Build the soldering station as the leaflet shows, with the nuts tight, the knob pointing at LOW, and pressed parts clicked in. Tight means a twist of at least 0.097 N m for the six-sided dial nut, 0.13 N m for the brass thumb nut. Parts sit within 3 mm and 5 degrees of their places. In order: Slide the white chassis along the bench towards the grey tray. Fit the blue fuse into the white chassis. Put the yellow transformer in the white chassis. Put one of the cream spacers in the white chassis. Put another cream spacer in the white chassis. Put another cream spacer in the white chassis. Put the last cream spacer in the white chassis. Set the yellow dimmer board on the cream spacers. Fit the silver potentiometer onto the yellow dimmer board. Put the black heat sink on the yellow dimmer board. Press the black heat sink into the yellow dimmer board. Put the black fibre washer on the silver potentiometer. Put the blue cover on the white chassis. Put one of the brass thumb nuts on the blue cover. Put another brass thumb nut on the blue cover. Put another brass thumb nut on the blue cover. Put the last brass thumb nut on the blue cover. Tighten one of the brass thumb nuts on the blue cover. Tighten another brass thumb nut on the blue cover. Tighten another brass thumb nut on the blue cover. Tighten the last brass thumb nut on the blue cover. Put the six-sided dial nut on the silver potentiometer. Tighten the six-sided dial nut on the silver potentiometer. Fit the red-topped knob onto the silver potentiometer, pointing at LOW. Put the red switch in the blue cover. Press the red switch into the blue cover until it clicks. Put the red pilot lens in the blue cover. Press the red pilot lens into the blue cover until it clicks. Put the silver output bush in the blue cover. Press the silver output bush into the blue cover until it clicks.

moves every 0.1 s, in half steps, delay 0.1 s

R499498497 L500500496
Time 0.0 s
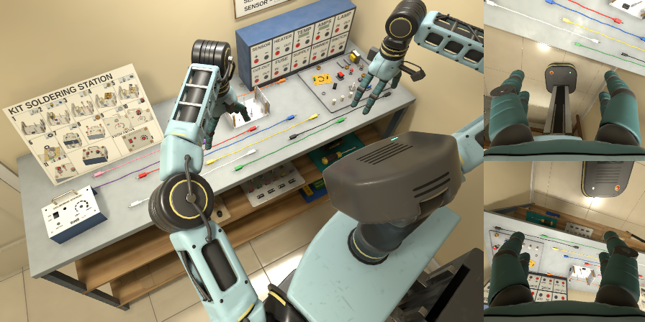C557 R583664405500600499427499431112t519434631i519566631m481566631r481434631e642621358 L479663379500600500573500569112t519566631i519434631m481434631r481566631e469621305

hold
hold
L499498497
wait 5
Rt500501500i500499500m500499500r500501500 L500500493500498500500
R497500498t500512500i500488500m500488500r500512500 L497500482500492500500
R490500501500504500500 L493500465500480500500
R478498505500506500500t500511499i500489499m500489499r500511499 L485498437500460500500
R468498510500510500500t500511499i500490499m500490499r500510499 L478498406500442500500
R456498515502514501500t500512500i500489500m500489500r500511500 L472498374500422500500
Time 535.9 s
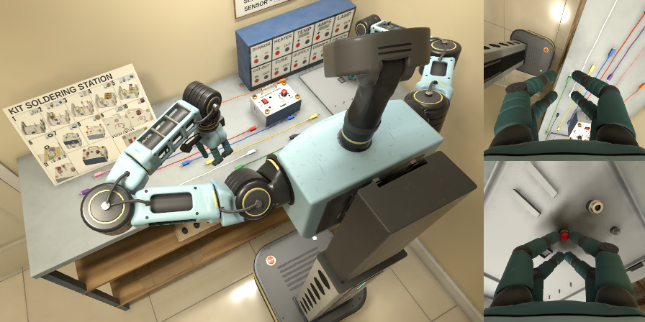C557 R603736504500600500596500471011t518487631i519514631m481507632r481493632e635663436 L471688375500600500428500569022t518518631i519481631m481481631r481519631e430640311

Rt500514495i500480492m500483490r500516490
Rt500514494i500480491m500483490r500517490
hold
hold
R501480498
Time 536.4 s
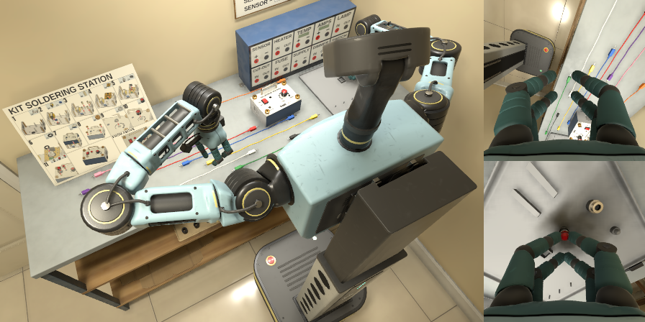C557 R603736504500600500596500471006t518489631i519512631m481505630r481494630e635663436 L471688375500600500428500569022t518518631i519481631m481481631r481519631e430640311

R501456498
R499422497
R496396495500498500500e510464499
R481384488500494500500e506462501
R462388478500490500500e503460502
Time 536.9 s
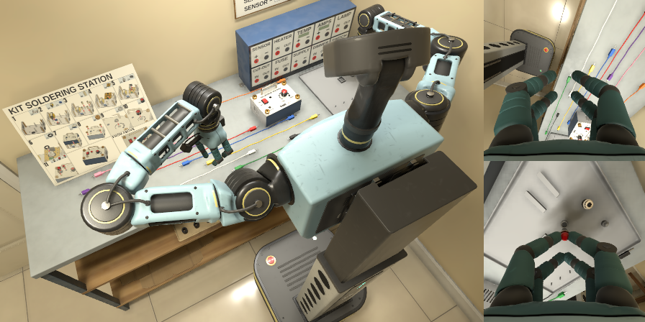C557 R603724504500600500596500471006t518489631i519512631m481505630r481494630e637660435 L471688375500600500428500569022t518518631i519481631m481481631r481519631e430640311

R433416463500482500500e495474504
R407446452498474499500
R383472439498466499500
R361486428500460500500
R345494420500456500500
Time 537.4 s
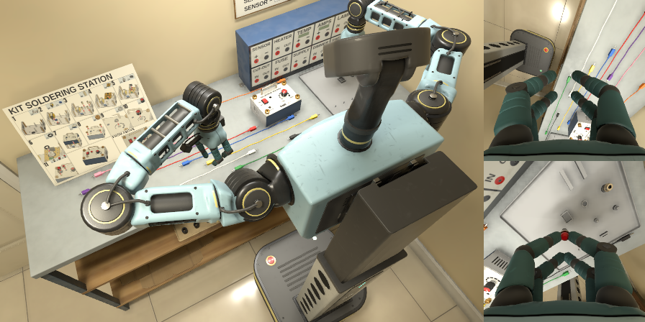C557 R587710496501600500599499487006t518489631i519512631m481505630r481494630e636655436 L471688375500600500428500569022t518518631i519481631m481481631r481519631e430640311

R333498413499454502500e431500532
R326500408499452502500e411498537
R323500406499450502500e402498533
R326500408499450502500e387502531
R331498412499452502500e382502523
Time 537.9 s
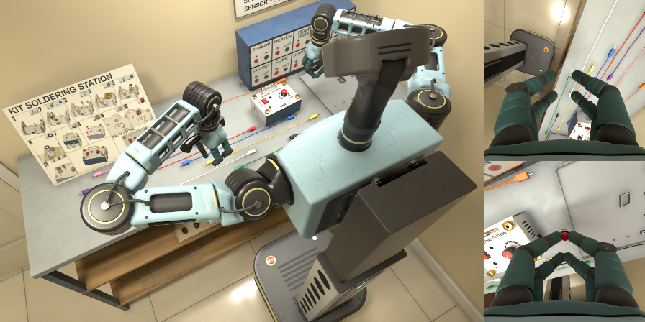C557 R553710479501600501598499519006t518489631i519512631m481505630r481494630e623655442 L471688375500600500428500569022t518518631i519481631m481481631r481519631e430639311

R344498417499456502500e382500516
R361500425499460502500
R384512437499466502500
R407526449499474502500
R438538466499482502500
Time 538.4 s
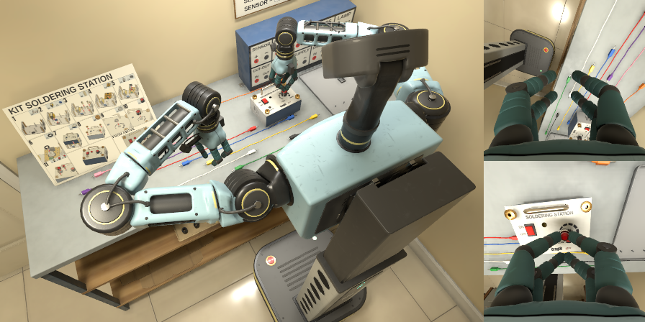C557 R524711464501600500589499546006t518489631i519512631m481505630r481494630e600655445 L470688375500600500428500569022t518518631i519481631m481481631r481519631e430640311

R463542480
R485532490502494501500
hold
hold
hold
